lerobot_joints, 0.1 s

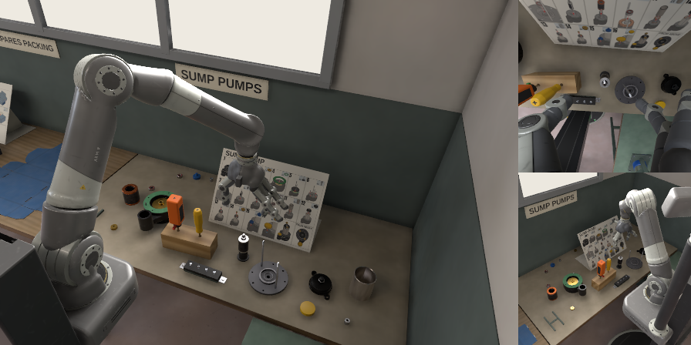R joints -4 27 -38 106 3 64 28, 524 -230 246, 0 0 -100, 3 -100 0, 112, tips 0 -68 176, 30 124 157, 0 66 178, -30 124 157. Torso joints 786. Base. Camera -296 -571 1029, 76 28 -59, 37 -93 4
{"j1.pos": -4.1, "j2.pos": 27.1, "j3.pos": -37.9, "j4.pos": 105.5, "j5.pos": 2.8, "j6.pos": 63.8, "j7.pos": 28.2, "grip.pos": 73, "thumb_x.pos": 0.0, "thumb_y.pos": -68.5, "thumb_z.pos": 176.1, "index_x.pos": 30.3, "index_y.pos": 124.4, "index_z.pos": 157.3, "middle_x.pos": 0.0, "middle_y.pos": 66.4, "middle_z.pos": 178.4, "ring_x.pos": -30.3, "ring_y.pos": 124.3, "ring_z.pos": 157.3, "t1.pos": 786.3, "forward.pos": 0.0, "left.pos": 0.0, "turn_left.pos": 0.0}

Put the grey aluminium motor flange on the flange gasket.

{"j1.pos": 0.3, "j2.pos": 30.2, "j3.pos": -41.3, "j4.pos": 105.9, "j5.pos": 7.7, "j6.pos": 62.1, "j7.pos": 35.1, "grip.pos": 73, "thumb_x.pos": 0.0, "thumb_y.pos": -67.8, "thumb_z.pos": 176.1, "index_x.pos": 30.3, "index_y.pos": 125.8, "index_z.pos": 156.5, "middle_x.pos": 0.0, "middle_y.pos": 66.7, "middle_z.pos": 178.3, "ring_x.pos": -30.3, "ring_y.pos": 124.5, "ring_z.pos": 157.1, "t1.pos": 786.3, "forward.pos": 0.0, "left.pos": 0.0, "turn_left.pos": 0.0}
